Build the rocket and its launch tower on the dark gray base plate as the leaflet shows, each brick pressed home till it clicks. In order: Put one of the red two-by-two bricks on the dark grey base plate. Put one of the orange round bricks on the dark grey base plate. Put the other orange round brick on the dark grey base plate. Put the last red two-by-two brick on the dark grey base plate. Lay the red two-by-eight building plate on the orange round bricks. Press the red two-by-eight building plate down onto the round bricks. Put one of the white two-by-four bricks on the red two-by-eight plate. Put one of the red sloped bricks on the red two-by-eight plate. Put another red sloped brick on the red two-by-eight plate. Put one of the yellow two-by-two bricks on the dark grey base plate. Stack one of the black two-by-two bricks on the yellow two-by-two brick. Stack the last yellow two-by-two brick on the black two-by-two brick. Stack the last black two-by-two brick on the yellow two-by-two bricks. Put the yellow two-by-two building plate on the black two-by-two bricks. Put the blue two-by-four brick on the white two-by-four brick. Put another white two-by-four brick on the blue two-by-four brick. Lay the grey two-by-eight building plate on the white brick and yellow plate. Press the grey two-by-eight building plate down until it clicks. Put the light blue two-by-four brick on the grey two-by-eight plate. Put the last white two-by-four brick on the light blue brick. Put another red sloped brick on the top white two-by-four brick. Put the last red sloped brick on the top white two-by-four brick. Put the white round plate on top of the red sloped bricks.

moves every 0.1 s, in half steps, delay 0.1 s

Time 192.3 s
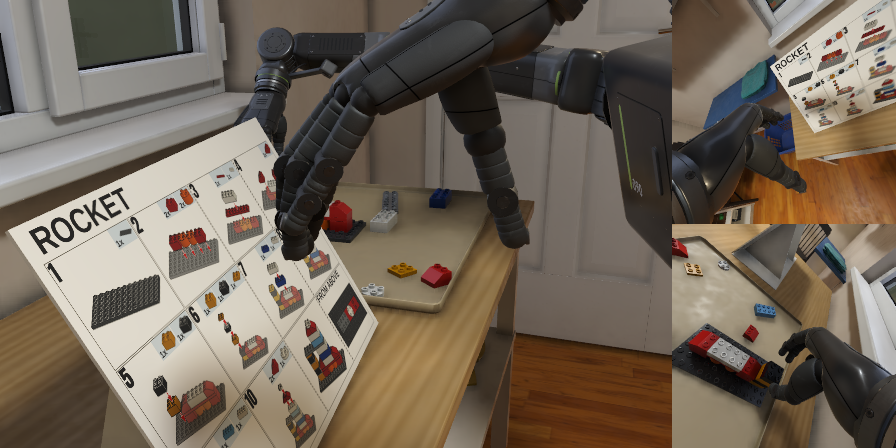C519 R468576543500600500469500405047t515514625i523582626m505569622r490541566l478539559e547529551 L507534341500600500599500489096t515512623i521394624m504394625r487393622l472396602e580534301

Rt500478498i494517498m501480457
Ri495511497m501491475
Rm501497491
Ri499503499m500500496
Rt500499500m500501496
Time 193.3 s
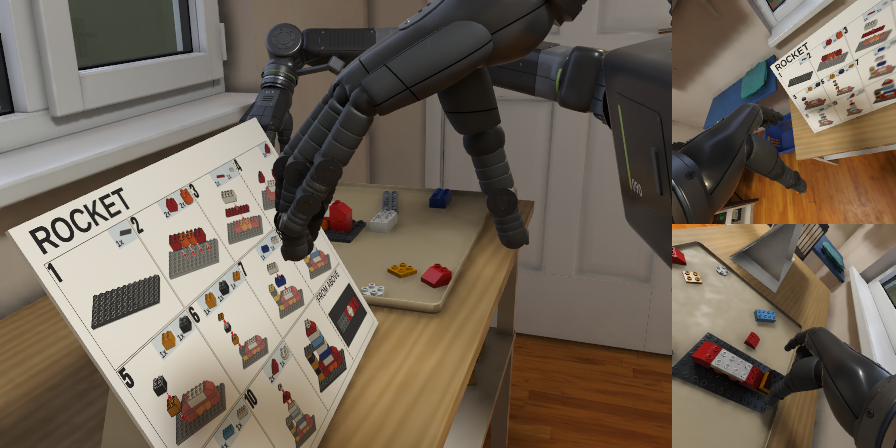C519 R473574538500600500465500406053t515500624i515593625m506544574r490541566l478539559e553527556 L507534341500600500599500489096t515512623i521394624m504394625r487393622l472396602e580534301

R578520421498526501500i501487483
R583524412498530501500t500499497i501489486
R589526407498534501500t500504493i500497493
R589526404500536500500t501510486i500498499
R590524405499536498500t501511484i500499500e551492520
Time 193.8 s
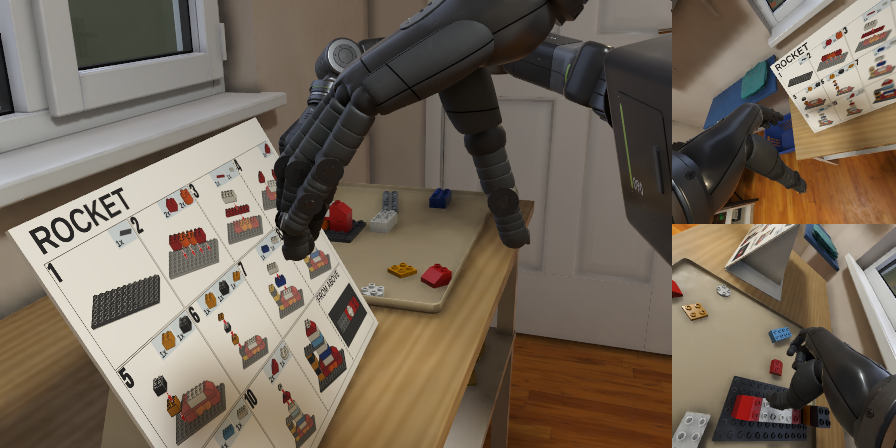C519 R491580519499600501444500417038t515507621i516577608m506544574r490541566l478539559e573526567 L507534341500600500599500489096t515512623i521394624m504394625r487393622l472396602e580534301

R589524404497536500500t500508491
R589524407497534500500t499503502i501494498m500500499r500500499l501500499
R589524407497534500500t499497502i500500499m500499500r500499500l501500500
R586524409499530498500t500501496i500501500m500499500
R578526419500524500500t501501494m500500501r500500501
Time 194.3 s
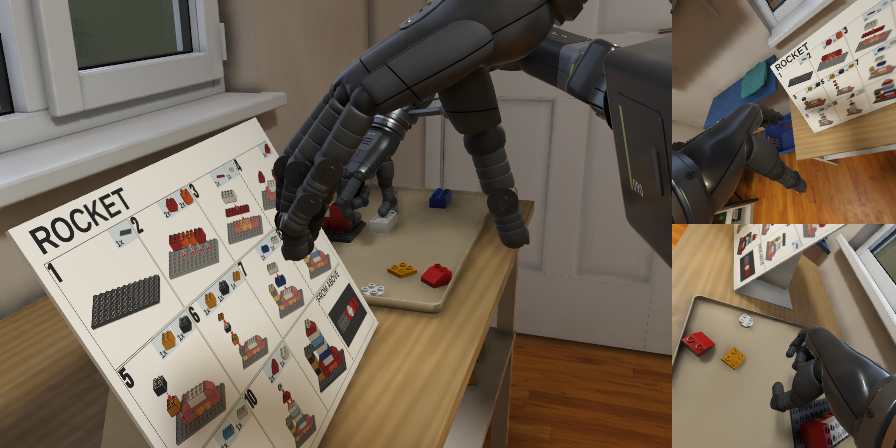C519 R511586496500600500423500436028t515515612i517573607m506543574r490540566l479539559e581525570 L507534341500600500599500489096t515512623i521394624m504394625r487393622l472396602e579534301

R556530442500516500500t501502496m500501500
R531532466498510501500t500502500i500498500
R514526486t500501500i500500501
R506514495499502498500
hold
